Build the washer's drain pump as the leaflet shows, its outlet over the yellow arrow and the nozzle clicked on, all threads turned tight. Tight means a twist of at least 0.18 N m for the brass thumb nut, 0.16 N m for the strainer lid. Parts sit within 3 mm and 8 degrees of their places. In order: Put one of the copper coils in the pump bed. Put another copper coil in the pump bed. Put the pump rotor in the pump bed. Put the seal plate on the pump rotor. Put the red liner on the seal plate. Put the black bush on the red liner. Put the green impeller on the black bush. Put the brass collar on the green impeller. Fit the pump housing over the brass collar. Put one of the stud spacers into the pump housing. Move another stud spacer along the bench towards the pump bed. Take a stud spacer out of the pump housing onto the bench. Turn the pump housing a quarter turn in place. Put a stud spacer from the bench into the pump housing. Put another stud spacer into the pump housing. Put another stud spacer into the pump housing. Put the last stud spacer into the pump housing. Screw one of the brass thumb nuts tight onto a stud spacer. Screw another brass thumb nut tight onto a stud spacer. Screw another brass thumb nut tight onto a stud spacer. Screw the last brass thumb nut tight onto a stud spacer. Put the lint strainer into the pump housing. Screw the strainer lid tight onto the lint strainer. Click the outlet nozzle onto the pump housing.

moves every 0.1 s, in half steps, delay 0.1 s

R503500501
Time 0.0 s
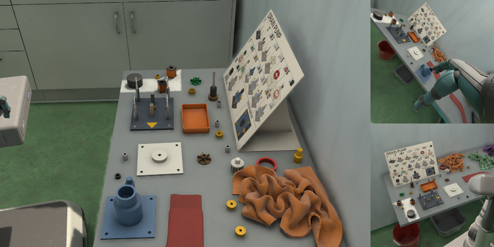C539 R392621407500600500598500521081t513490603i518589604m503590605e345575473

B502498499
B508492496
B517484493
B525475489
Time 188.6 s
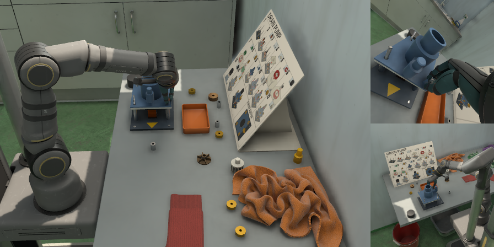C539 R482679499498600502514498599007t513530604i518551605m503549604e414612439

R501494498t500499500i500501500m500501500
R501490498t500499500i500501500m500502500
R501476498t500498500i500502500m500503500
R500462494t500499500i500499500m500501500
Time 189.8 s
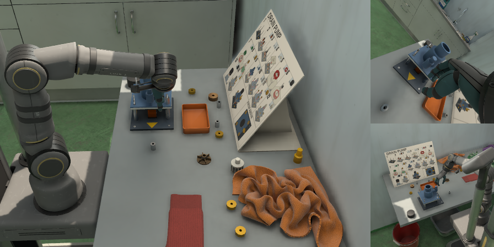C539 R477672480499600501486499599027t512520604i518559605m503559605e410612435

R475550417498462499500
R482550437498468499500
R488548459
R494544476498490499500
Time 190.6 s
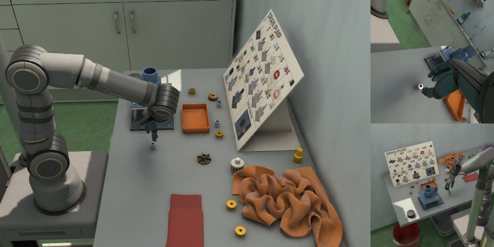C539 R472686465500600500463500593027t512520604i518559605m503560605e412612435

hold
hold
R500500500
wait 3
R503514499
R504528501
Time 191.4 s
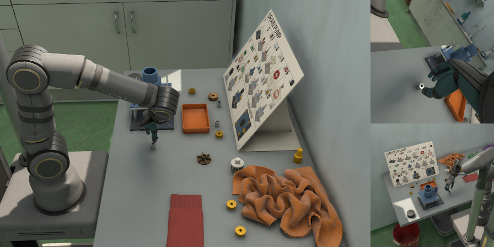C539 R472687465500600500463500593027t512520604i518559605m503560605e412612435

R504538501
R504538501t500502500i499497500m500497500
R502534501t500508500i499492500m500492500
R501528498t500503500i500497500m500498500
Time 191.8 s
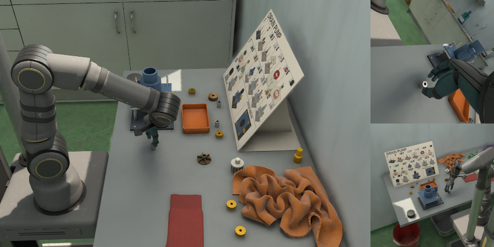C539 R472692466500600500463500593026t512520604i518559605m503559605e415612436

R501518498t501505499i500497499m500499499
Rt500502500i500496500m500496500
Rt500502500m500496500
Rt500502501i500496501m500496501
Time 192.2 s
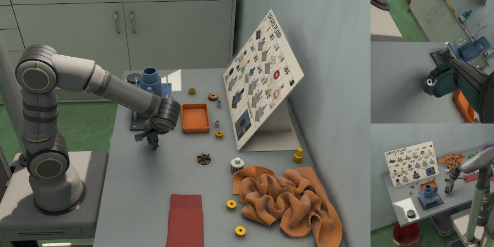C539 R472696465500600500463500593015t513526604i518553605m503554605e416612436

Rt500503501i500497500m500496500
Rt500502500
Rt500503498i500496498m500500499
Rt501507497i500493497m500500499
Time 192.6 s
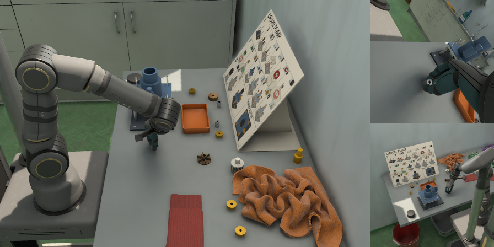C539 R472696465500600500463500593010t512527605i518550606m503549605e416612436

Rt501510497i500492497m500499499
hold
R500490500i499493498
R500472500t503509498i499492498m500499500
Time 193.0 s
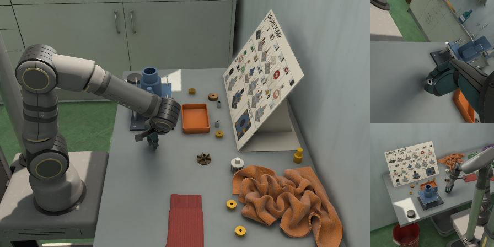C539 R472696465500600500463500593008t512528604i519549605m503549604e416612436

R496446509i499491497m500498500
R491422522
R479410543
R467408567
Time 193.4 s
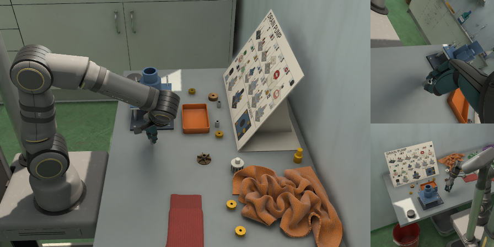C539 R472689467500600500463500593007t512529604i518549606m503547604e413612435

R456414588
R451422601
R450430605
R451440601
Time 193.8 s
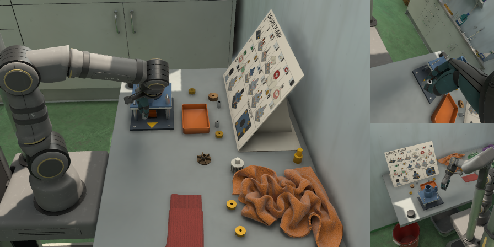C539 R465674480501600499463501593007t512529604i518549606m503547604e405611433

R459454587
R466476568
R480494546
R491506522t504510497
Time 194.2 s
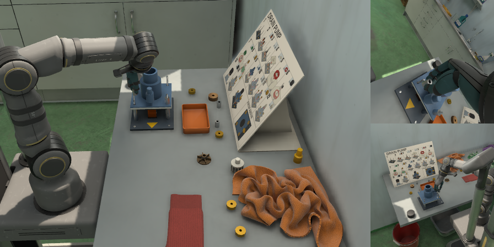C539 R458666496500600499463501593007t512528604i518549606m503547604e403612433

R497510507502500501500
hold
R501506498
hold
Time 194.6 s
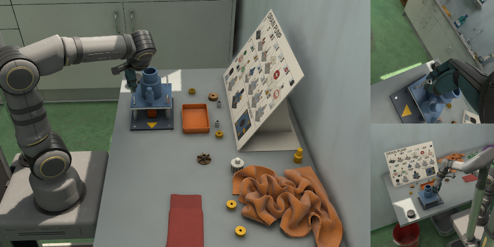C539 R456667499500600500463500593007t513528604i518549606m503547604e404612434

hold
hold
hold
R503502497504500501500
R504504495506500502500
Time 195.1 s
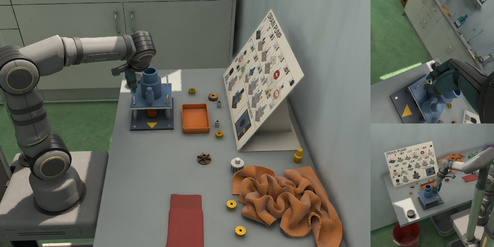C539 R456667499500600500463500593007t513528604i518549606m503547604e404612434

R504506495505500504500
R502506494505500504500
R501508496
R501510498
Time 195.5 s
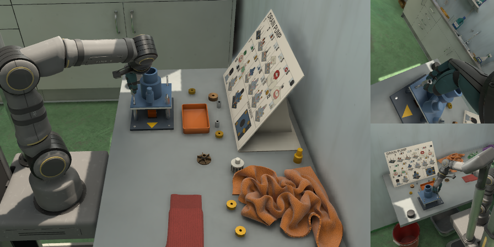C539 R456668498498600503463497593007t513528604i518549606m503547604e404611434

R501512498
R501516498
R503524499
R503532499
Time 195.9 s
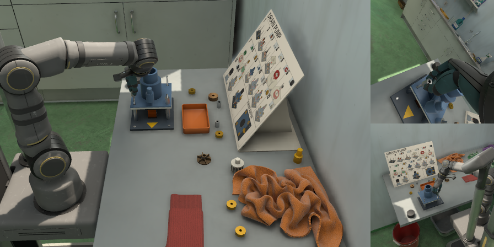C539 R456670498498600503463496593007t513529604i518550606m503546604e404611434

R503536499
R501534498
R501528498
R501520498
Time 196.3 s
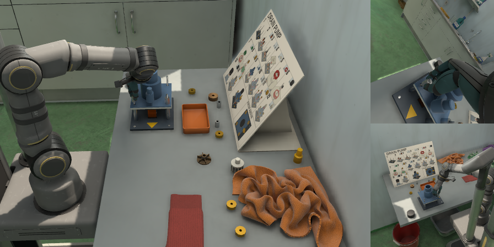C539 R457676498498600503463496593007t513529604i518550606m503546604e405611434

R501512498
hold
hold
hold
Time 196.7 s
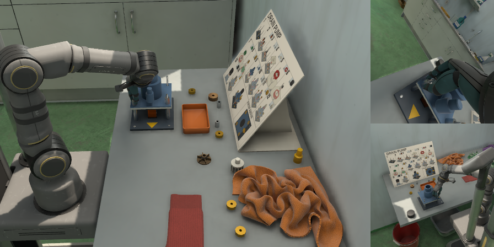C539 R456679498498600503463496593007t513529604i518550606m503546604e406611435

R501498498t501504499i499495499
R501496498t500499500i500499500
R503494499i500501500m500501500
R503490499t500498500i500501499m500502500
R501474498t500498500i500502499m500503500
R501454498t500497500i500503500m500504500
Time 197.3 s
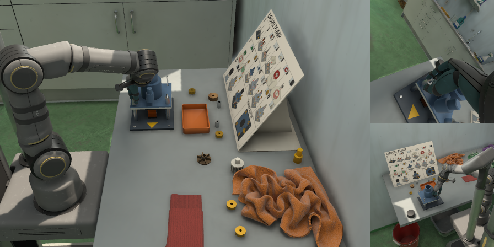C539 R457678498498600503463496593010t513527604i518552606m503548604e406611435

R503426499t500495500i500506500m500507501
R507408498m500507501
R526402495500506500500i499502500
R550412492500512500500t500498500i499501500m500503500
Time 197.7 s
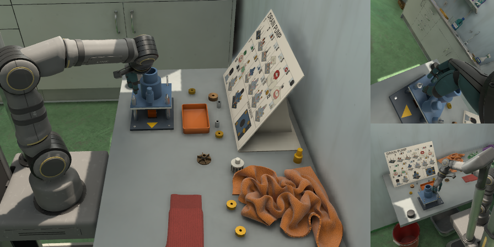C539 R457665498498600503463496593021t513522604i518557606m503555605e404611434

R582450489500524500500t500497500i500502500m500504500
R604490488498532499500i500502500
R618524485498538499500
R623540484498540499500
